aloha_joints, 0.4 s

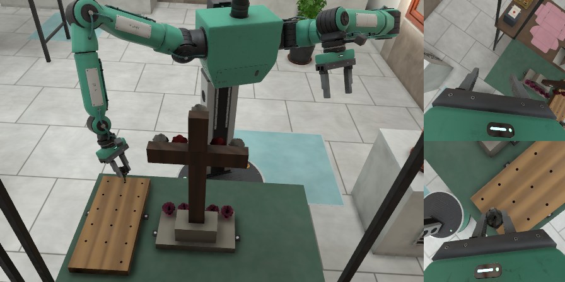R joints -18 121 -42 111 5 16 72, 385 -567 896, 33 26 -91, 64 -77 1, 33. L joints 116 29 -87 97 -94 94 72, 633 98 1303, 50 5 -87, 9 -100 0, 72. Torso joints 677. Base. Camera 1352 -564 1845, -72 26 -65, 31 95 4
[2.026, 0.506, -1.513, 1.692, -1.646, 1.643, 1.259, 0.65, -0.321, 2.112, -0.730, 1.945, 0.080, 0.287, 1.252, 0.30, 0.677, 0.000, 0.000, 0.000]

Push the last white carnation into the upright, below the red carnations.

[2.026, 0.504, -1.513, 1.690, -1.646, 1.643, 1.259, 0.65, -0.088, 2.115, -0.837, 2.205, 0.044, -0.020, 1.144, 0.24, 0.677, 0.000, 0.000, 0.000]
